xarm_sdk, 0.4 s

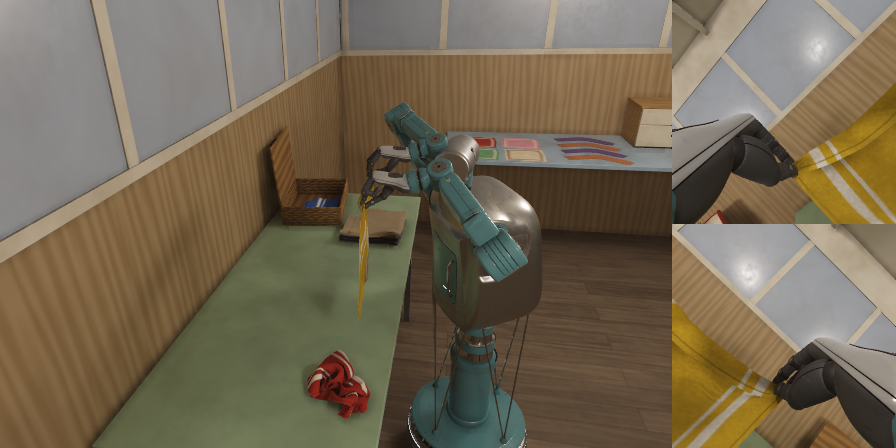R 372 -92 494, 59 -20 -79, 75 -25 62, 0, tips 15 47 122, 21 56 126, 2 51 124. L 451 146 501, 58 -20 -79, -75 26 -61, 0, tips 15 -39 125, 17 -52 126, 6 -45 63. Base. Camera 731 1386 1040, -14 -89 -43, -98 17 -3
right.set_servo_cartesian([372.1, -92.5, 493.9, 141.8, 0.1, 71.4])
right.set_gripper_position(0)
right.move_thumb(15.0, 46.6, 121.5)
right.move_index(21.4, 55.8, 125.6)
right.move_middle(2.5, 51.0, 123.7)
left.set_servo_cartesian([451.2, 146.0, 500.8, -142.2, 0.3, -109.1])
left.set_gripper_position(0)
left.move_thumb(15.1, -38.7, 124.7)
left.move_index(16.6, -52.3, 125.9)
left.move_middle(6.4, -44.9, 63.0)
base.move(0.0, 0.0, 0.0)

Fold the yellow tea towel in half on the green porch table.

right.set_servo_cartesian([371.6, -91.8, 494.2, 141.8, 0.1, 71.4])
right.move_thumb(20.2, 74.6, 105.1)
right.move_index(19.3, 30.8, 113.0)
right.move_middle(4.4, 41.5, 118.2)
left.set_servo_cartesian([450.6, 146.7, 501.1, -142.2, 0.3, -109.2])
left.set_gripper_position(3)
left.move_thumb(20.2, -77.3, 103.1)
left.move_index(24.6, -13.2, 101.1)
left.move_middle(6.4, -45.0, 63.0)
base.move(-47.6, -71.1, -2.7)
